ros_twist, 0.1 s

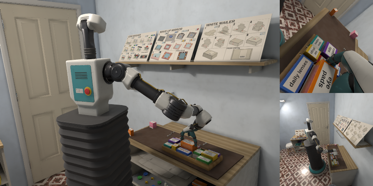R 319 -471 94, 8 -1 -100, 39 92 3, 89, tips 15 -4 124, 24 101 125, 6 100 125, -10 43 56, -22 42 51. Base. Camera -891 -733 699, 88 44 -21, 43 -90 -6

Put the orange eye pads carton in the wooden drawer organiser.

twist: {linear: {x: 0.008, y: 0.002, z: -0.023}, angular: {x: -0.03, y: 0.13, z: 0.00}}
gripper: {position: 0.074}
thumb: {thumb_x: 0.000, thumb_y: 0.000, thumb_z: 0.000}
index: {index_x: 0.000, index_y: 0.000, index_z: 0.000}
middle: {middle_x: 0.000, middle_y: 0.000, middle_z: 0.000}
ring: {ring_x: 0.000, ring_y: 0.000, ring_z: 0.000}
little: {little_x: 0.000, little_y: 0.000, little_z: 0.000}
cmd_vel: {linear: {x: 0.000, y: 0.000}, angular: {z: 0.00}}
